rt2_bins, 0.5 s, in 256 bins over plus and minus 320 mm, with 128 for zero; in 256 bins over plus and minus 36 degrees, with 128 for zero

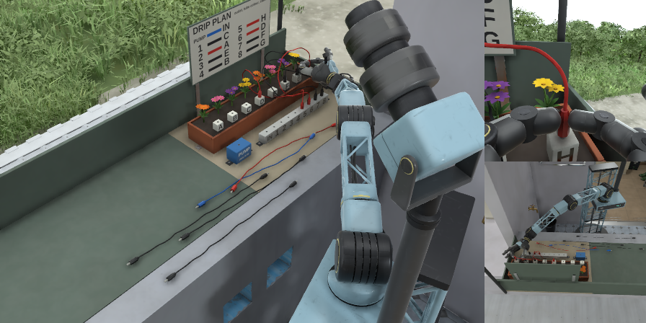R 633 -1027 1058, 81 -58 -9, -59 -81 2, 6, tips 0 -17 157, 30 95 176, 0 13 160, -30 94 176. Camera -88 957 2276, 36 -67 -65, -88 -47 0

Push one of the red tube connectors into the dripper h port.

0 128 128 124 128 128 132 255 128 128 128 128 128 128 128 128 128 128 128 128
